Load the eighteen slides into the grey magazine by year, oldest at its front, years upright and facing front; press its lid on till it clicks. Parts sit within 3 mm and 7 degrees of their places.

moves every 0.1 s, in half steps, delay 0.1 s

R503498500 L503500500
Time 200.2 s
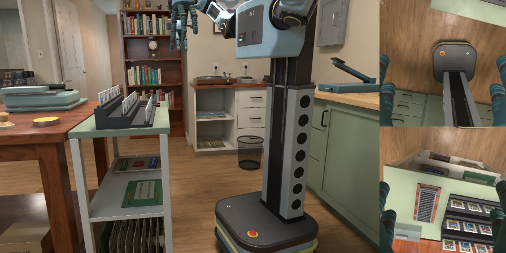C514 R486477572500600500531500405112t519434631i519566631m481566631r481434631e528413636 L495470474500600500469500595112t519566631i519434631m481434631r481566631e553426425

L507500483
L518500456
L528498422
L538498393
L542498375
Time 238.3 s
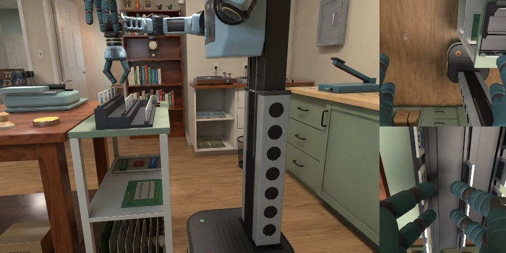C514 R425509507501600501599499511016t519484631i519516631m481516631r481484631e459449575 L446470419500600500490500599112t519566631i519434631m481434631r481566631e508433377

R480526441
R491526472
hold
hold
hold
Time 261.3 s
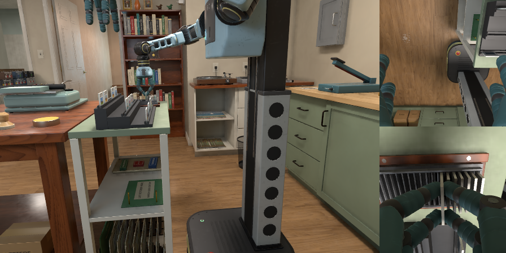C514 R442530575502600500600498509000t519493629i519506630m481506630r481494630e501456619 L446470419500600500490500599112t519566631i519434631m481434631r481566631e508433377

hold
hold
Rt500513493i500477486m500477486r500523486
R503500500t500503499i500494498m500494498r500506498
Rt500499500i500502500m500502500r500498500
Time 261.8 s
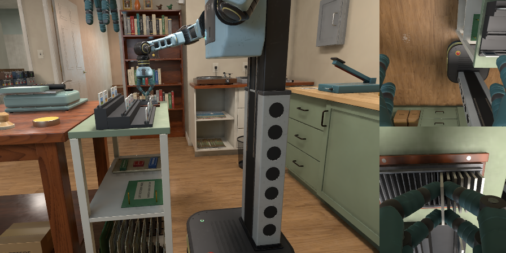C514 R442530575502600500600498509000t519493629i519506630m481506630r481494630e501456619 L446470419500600500490500599112t519566631i519434631m481434631r481566631e508433377

R503498498t500497500i500504500m500504500r500497500
R504482485t500494500i500508500m500507500r500493500
R506468467t500492501i500508500m500508500r500492500
R512466433t500495501m500505500r500494500e473492492
R517474403i500503500
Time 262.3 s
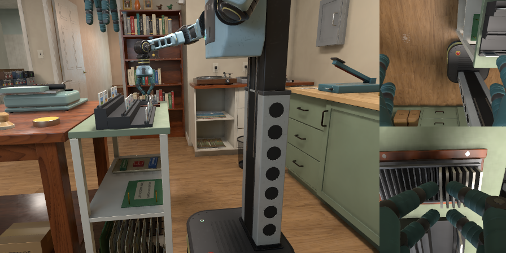C514 R442528573502600500600498509010t519486630i519513631m481513631r481487631e501456618 L446470419500600500490500599112t519566631i519434631m481434631r481566631e508433377

R521486383
R522494375498498501500
R524498374
R524500374e417510441
R522500375498500501500e415508430
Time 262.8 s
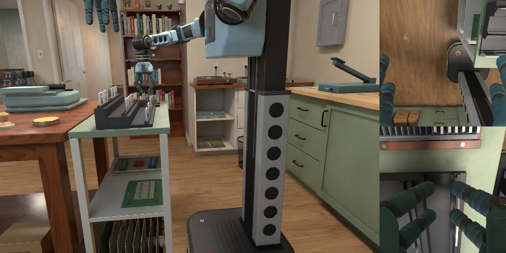C514 R446525548501600500600499510015t519484631i519516631m481516631r481484631e487457611 L446470419500600500490500599112t519566631i519434631m481434631r481566631e508433377

R522500375e416508422
R522500375e419508412
R522500375e425512403
R522500375
R525500375498500501500
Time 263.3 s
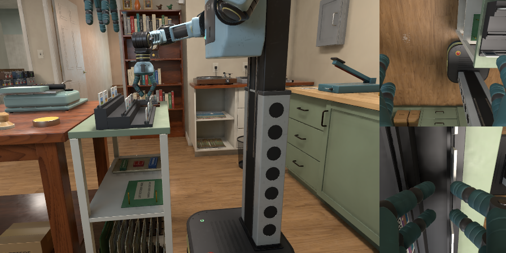C514 R451525520501600500600499510015t519484631i519516631m481516631r481484631e469458594 L446470419500600500490500599112t519566631i519434631m481434631r481566631e508433377

R525500375
R522500375
R522500375498498501500
R521502376
R523502376
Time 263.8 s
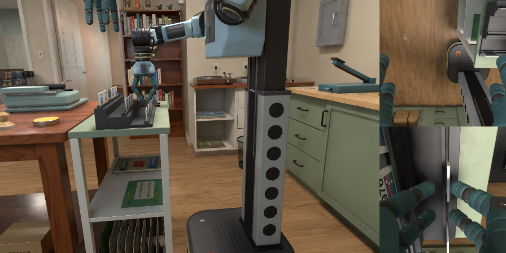C514 R456525492501600501600499510015t519484631i519516631m481516631r481484631e458462568 L446470419500600500490500599112t519566631i519434631m481434631r481566631e508433377

R521504380
R519508399
R515512424
R509510457
hold
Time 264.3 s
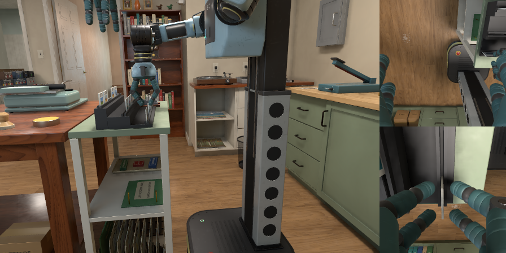C514 R461527467501600501599499510015t519484631i519516631m481516631r481484631e458464543 L446470419500600500490500599112t519566631i519434631m481434631r481566631e508433377

hold
R500500503
hold
hold
hold
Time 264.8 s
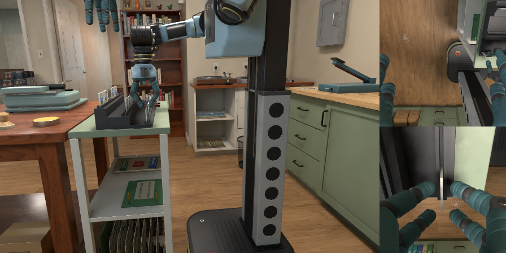C514 R461528465500600500599500510015t519484631i519516631m481516631r481484631e458465541 L446470419500600500490500599112t519566631i519434631m481434631r481566631e508433377

hold
R499500506
hold
hold
hold
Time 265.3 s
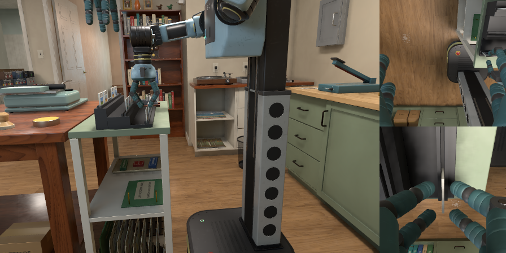C514 R461528465500600500599500510015t519484631i519516631m481516631r481484631e458465541 L446470419500600500490500599112t519566631i519434631m481434631r481566631e508433377

R503516500t500504500i500495500m500496500r500504500
R503532500
R502532503t500504500i500495500m500496500r500504500
R502522503t500504500i500495500m500496500r500504500
Rt500504500i500495500m500496500r500504500
R501496502t500504500i500495500m500496500r500504500
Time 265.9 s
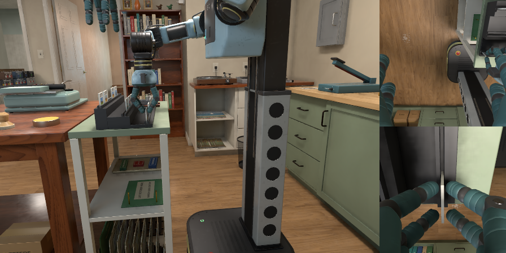C514 R461533465500600500599500510005t519489631i519511631m481511631r481488631e459467541 L446470419500600500490500599112t519566631i519434631m481434631r481566631e508433377

R501470502t500504500i500495500m500496500r500504500
R501442504t500499500i500500499m500496500r500504500
R497422524t500505498i500492496m500494497r500506497
R494420551t500514493i500478488m500480489r500520489
R487438582t500522487i500468478m500469479r500531479
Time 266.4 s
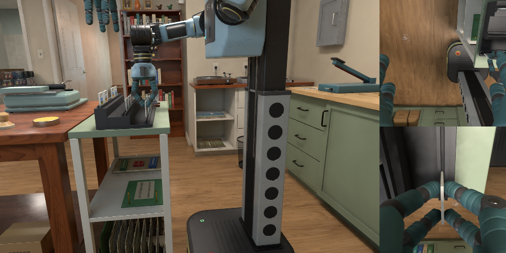C514 R460525466500600500599500510000t519491631i519508631m481508631r481492631e458463543 L446470419500600500490500599112t519566631i519434631m481434631r481566631e508433377

R482462607t500523485i500466475m500467476r500533476
R480484621t500522486r500532477
R481494626
R481500626
R481502626e533488616
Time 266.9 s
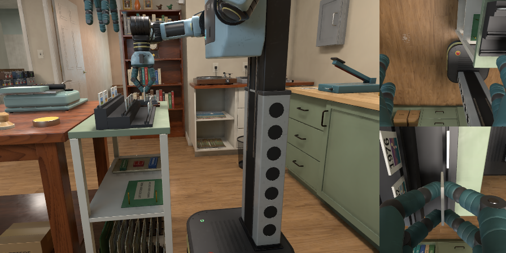C514 R456517488500600499599500510000t519493630i519506630m481506630r481493630e457459565 L446470419500600500490500599112t519566631i519434631m481434631r481566631e508433377

R479504627
R480504629
R480504629
R480504629
R479504627503500500500
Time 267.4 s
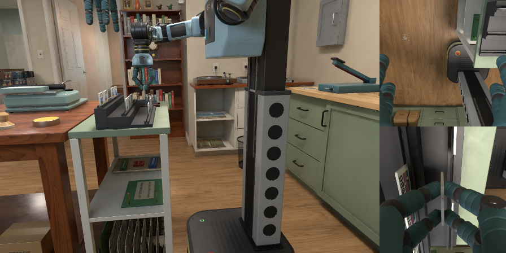C514 R451517516500600499599500510000t519493630i519506630m481506630r481493630e467457591 L446470419500600500490500599112t519566631i519434631m481434631r481566631e508433377

R479504627
R479504627
R479504627
R481502626
R481502626
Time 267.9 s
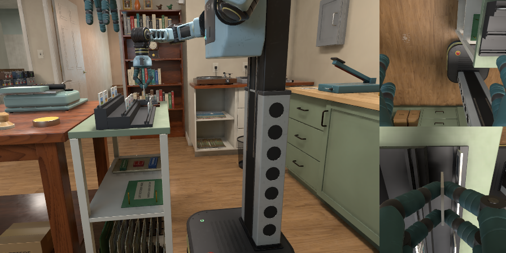C514 R445518544500600499599500510000t519493630i519506630m481506630r481493630e484456610 L446470419500600500490500599112t519566631i519434631m481434631r481566631e508433377

R481504626
R480506621
R486510598
R489514571
R496510539
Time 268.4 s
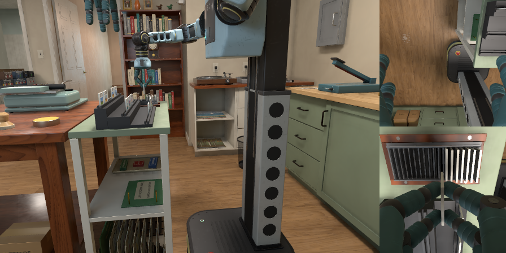C514 R441520570500600499599500510000t519493630i519506630m481506630r481493630e500455618 L446469419500600500490500599112t519566631i519434631m481434631r481566631e508433377

hold
R502500503
hold
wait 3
R502500496
hold
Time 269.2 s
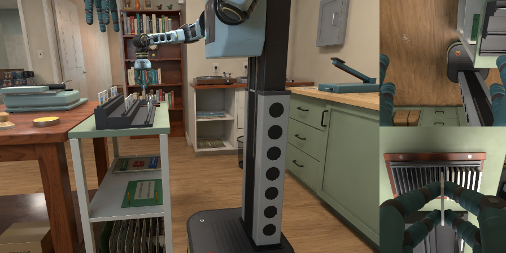C514 R440521575500600500599500510000t519493630i519506630m481506630r481493630e502455619 L446470419500600500490500599112t519566631i519434631m481434631r481566631e508433377

R502498496
hold
hold
hold
R503520500499500498500
R503540500497500500500
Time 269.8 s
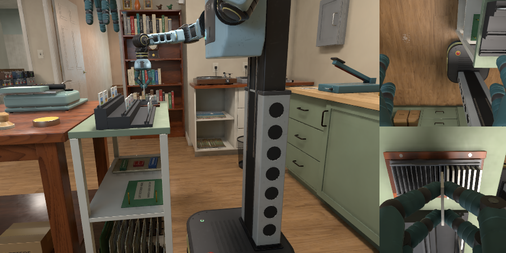C514 R440521575500600500599500510000t519493630i519506630m481506630r481493630e502455619 L446470419500600500490500599112t519566631i519434631m481434631r481566631e508433377

R503546500497500500500t500521488i500467476m500468476r500532476
R501536502
R503526500
R502518499
hold
